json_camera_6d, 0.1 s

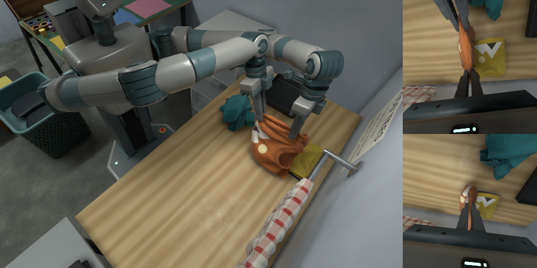R 218 -67 798, 26 76 60, 67 -59 46, 8. L 316 1 747, 1 69 73, 66 -55 52, 8. Base. Camera 1608, 0 -57 -82
{"right": {"position": [0.218, -0.067, 0.798], "rotation": [-0.700, -0.285, 0.654, 0.667, -0.589, 0.457], "gripper": 0.008}, "left": {"position": [0.316, 0.001, 0.747], "rotation": [-0.754, -0.473, 0.455, 0.656, -0.550, 0.517], "gripper": 0.008}, "base": [0.000, 0.000, 0.000]}

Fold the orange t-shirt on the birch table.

{"right": {"position": [0.217, -0.067, 0.797], "rotation": [-0.700, -0.285, 0.655, 0.667, -0.590, 0.455], "gripper": 0.008}, "left": {"position": [0.315, 0.002, 0.746], "rotation": [-0.754, -0.472, 0.457, 0.657, -0.550, 0.516], "gripper": 0.006}, "base": [0.000, 0.000, 0.000]}
